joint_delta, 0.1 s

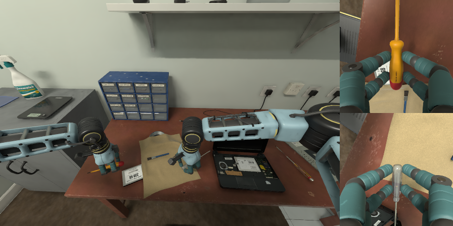R joints 100 30 -109 114 92 -75 47, 387 -68 86, 0 -2 -100, 82 58 -1, 12, tips 19 -12 131, 19 16 131, -19 14 131, -19 -13 131. L joints 112 67 -124 127 -92 74 74, 382 250 86, 1 0 -100, 96 30 0, 13, tips 19 15 130, 19 -14 131, -19 -17 131, -19 17 131. Torso joints 616. Base. Camera 139 2 580, 77 1 -63, 2 -100 0

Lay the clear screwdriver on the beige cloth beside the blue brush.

R473360531355520491583488t500506497i500490497m500491497r500509497 L500501500500501500499487t500489495i500519491m500521491r500480492 B500500500
